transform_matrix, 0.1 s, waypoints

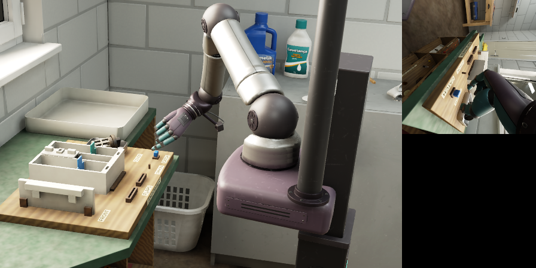R 476 -297 73, 73 11 -67, -13 99 1, 23, tips 15 20 125, 15 74 126, 6 43 74, -10 40 66, -22 39 60. Base. Camera -169 1258 819, 28 -88 -39, -95 -32 4
matrix: -0.667 -0.134 0.733 0.476 -0.082 0.991 0.105 -0.297 -0.741 0.010 -0.672 0.073; gripper: 0.023; thumb: 0.015 0.020 0.125; index: 0.015 0.074 0.126; middle: 0.006 0.043 0.074; ring: -0.010 0.040 0.066; little: -0.022 0.039 0.060
base: 0.000 0.000 0.000

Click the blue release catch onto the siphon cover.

matrix: -0.663 -0.136 0.736 0.476 -0.087 0.991 0.105 -0.297 -0.743 0.005 -0.669 0.071; index: 0.014 0.073 0.125; ring: -0.010 0.040 0.067; little: -0.021 0.040 0.059
base: -0.001 0.000 0.000
